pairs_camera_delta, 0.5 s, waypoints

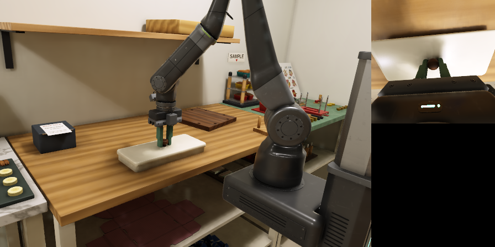R -75 67 968, -6 95 30, 75 -15 64, 27. Base. Camera 1270, 6 -95 -30

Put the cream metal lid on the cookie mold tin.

position x=+0 y=+1 z=+1 grip=+21 | base forward=+0 left=+0 turn_left=+0.0
